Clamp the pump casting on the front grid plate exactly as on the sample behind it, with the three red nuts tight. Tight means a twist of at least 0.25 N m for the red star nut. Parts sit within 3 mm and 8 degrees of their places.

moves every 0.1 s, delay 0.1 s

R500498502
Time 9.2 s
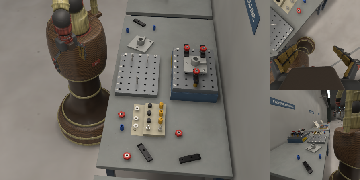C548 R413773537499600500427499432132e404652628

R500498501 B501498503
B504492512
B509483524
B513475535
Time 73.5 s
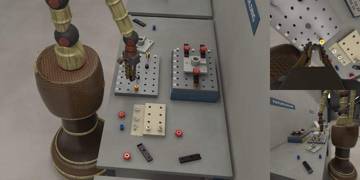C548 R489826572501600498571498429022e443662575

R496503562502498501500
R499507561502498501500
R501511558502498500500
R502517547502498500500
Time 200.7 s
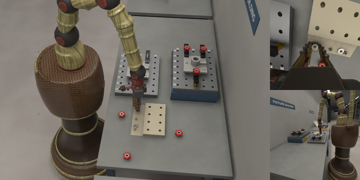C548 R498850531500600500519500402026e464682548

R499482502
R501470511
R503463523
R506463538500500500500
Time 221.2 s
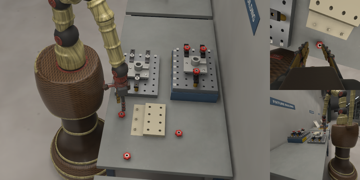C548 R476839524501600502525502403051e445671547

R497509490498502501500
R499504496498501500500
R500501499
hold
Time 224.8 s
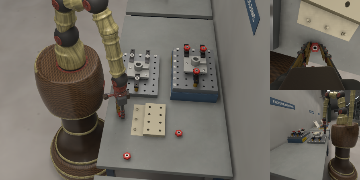C548 R475850520500600500528500404037e451680538

R502475523500482500500
R504474537501470500500
R505476548501461500500
R506478554501457500500
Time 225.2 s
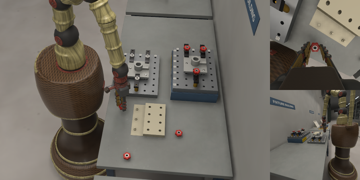C548 R477840529500600500552500415037e447672549

R506480556501455500500
R506483556501454500500
R506484555502453500500
R506485555502453500500
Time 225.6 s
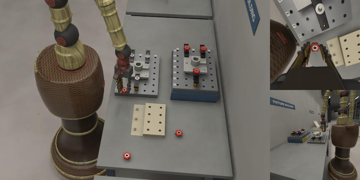C548 R480832552500600498594499465037e443665565

R507486555502454500500
R506488556502454501500
R506489556503454501500
R507489555503454500500
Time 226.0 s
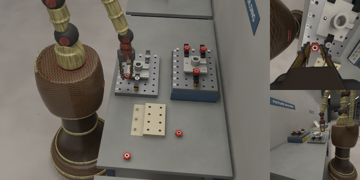C548 R483826576500600498595501532037e439662577

R506490555503454500500
R506492555502454501500
R506493555502454501500
R507494553502456501500
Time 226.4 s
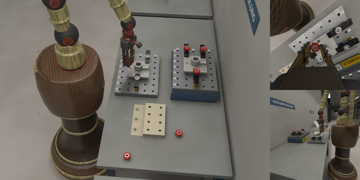C548 R486822600500600498553501585037e438661587

R506496549502459500500
R504500540502466500500
R503502531502473501500
R502504520502483501500
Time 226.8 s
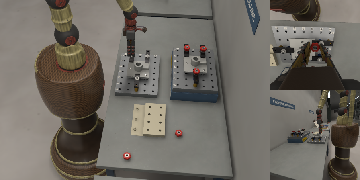C548 R489822621501600498496502600037e440663596

R502505510502491500500
R500503503501496500500
R500500501
hold
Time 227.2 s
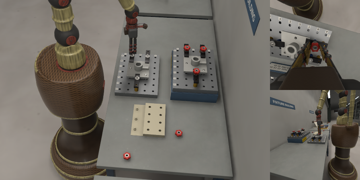C548 R490824627500600500479500598037e443665599

R499499500
hold
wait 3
R499498498
R499498497
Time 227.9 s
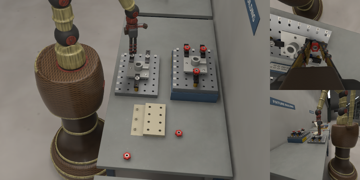C548 R490824627500600500479500598037e443665600

hold
hold
hold
hold
hold
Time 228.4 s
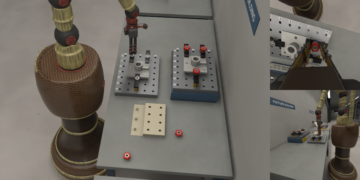C548 R490824627500600500479500598037e443665600

hold
R498502499
R498506499
R499507499
R499505499
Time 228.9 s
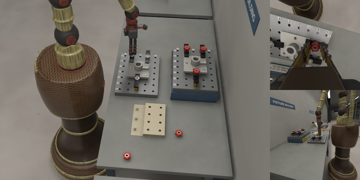C548 R490826627499600500479500598037e444666600

R499502499
hold
hold
R499501499
R499504500500502499500
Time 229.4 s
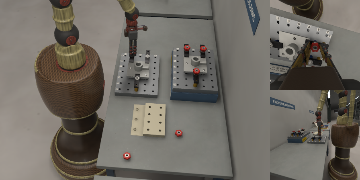C548 R490827626500600500479500598037e445667601

R499503500500514499500
R499501499501529500500
R499501499500543500500
R499501499500553500500
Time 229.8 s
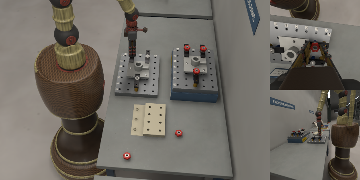C548 R490828627500600500500500600037e446667601

R499501499500558500500
R499501499500559500500
R499501499500559500500
R499501499499559500500
